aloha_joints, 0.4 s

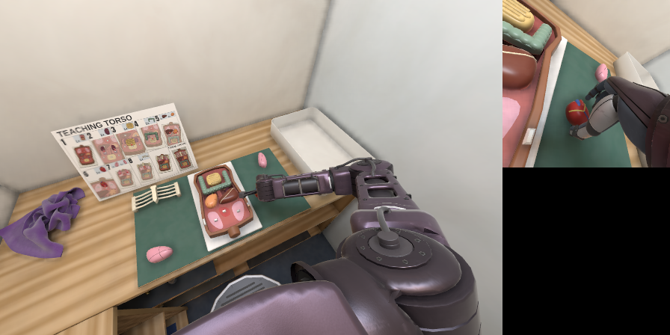R joints 44 52 -86 110 12 -73 99, 441 -213 41, 0 -1 -100, 92 -40 0, 38, tips 13 4 105, 12 73 105, 5 37 62, -8 34 55, -18 33 50. Torso joints 763. Base. Camera 119 -33 677, 56 -24 -79, -40 -91 0
[0.768, 0.911, -1.495, 1.917, 0.211, -1.273, 1.734, 0.47, 0.013, 0.004, 0.105, 0.012, 0.073, 0.105, 0.005, 0.037, 0.062, -0.008, 0.034, 0.055, -0.018, 0.033, 0.050, 0.763, 0.000, 0.000, 0.000]

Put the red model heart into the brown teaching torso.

[0.739, 0.886, -1.499, 1.863, 0.179, -1.239, 1.747, 0.36, 0.013, 0.011, 0.105, 0.012, 0.064, 0.105, 0.005, 0.037, 0.060, -0.008, 0.034, 0.053, -0.018, 0.033, 0.049, 0.763, 0.000, 0.000, 0.000]
